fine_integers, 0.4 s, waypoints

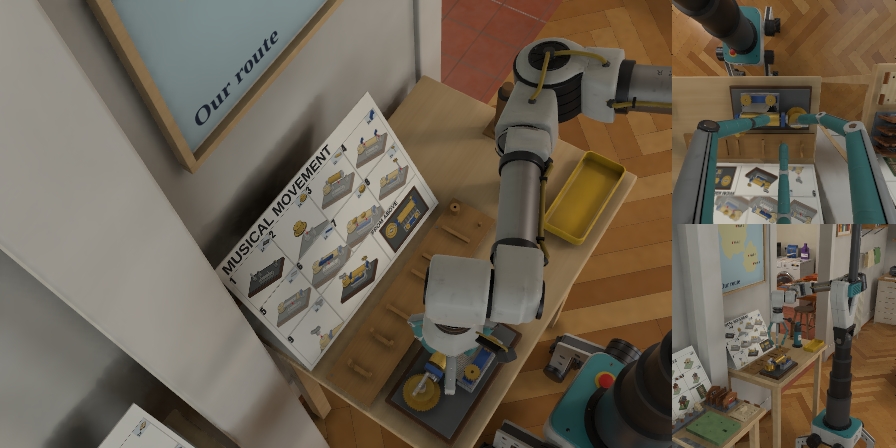R 305 269 991, 1 0 -100, 45 89 0, 49, tips 0 -31 199, 27 15 199, -27 15 199. Base. Camera 124 563 2134, 37 -29 -88, -77 -63 -12
30548,26878,99081,7223,30520,59,4908,0,-3081,19910,2683,1534,19949,-2713,1521,19915,0,0,0

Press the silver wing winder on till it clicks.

27927,23858,103158,7235,30583,-64,4968,0,-3101,19914,2717,1549,19956,-2745,1530,19921,-1,-4,0
